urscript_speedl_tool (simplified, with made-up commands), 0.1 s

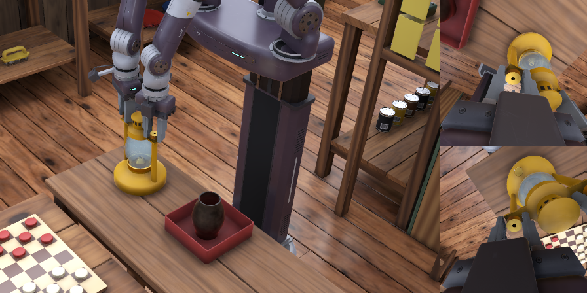R -186 987 1499, 0 100 0, 47 0 -88, 31. L -102 985 1408, 0 100 0, -90 0 44, 30. Base. Camera 1983, 4 58 81, 100 -8 0

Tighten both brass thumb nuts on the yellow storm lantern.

right: speedl(in_tool([0.000, 0.000, 0.000, 0.00, 0.00, 0.00]), a=5)
right: rq_move(255)
left: speedl(in_tool([0.000, 0.000, 0.000, 0.00, 0.00, -0.03]), a=5)
left: rq_move(255)
set_base([0.000, 0.000, 0.00])
